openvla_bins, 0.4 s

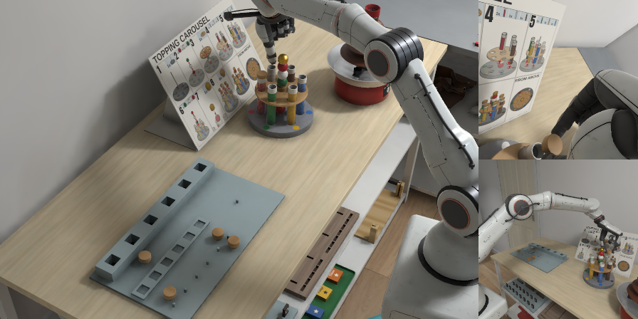R 95 -308 2024, 16 75 64, 1 -65 76, 11, tips 21 44 176, 22 90 178, 9 63 89, -14 60 80, -31 59 72. Base. Camera 1290, 0 -76 -66

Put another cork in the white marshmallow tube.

129 132 131 128 128 128 0 129 130 127 128 126 127 128 129 127 128 129 128 128 128 128 128 128 128
